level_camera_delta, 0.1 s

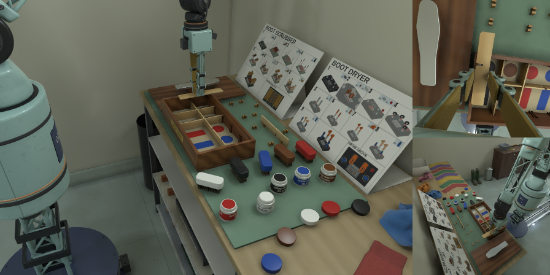R -31 615 1260, 2 100 -5, 38 -6 -92, 36. Base. Camera 1525, 0 56 83, 100 0 0

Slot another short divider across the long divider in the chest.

R500500500500500500513 B500500500
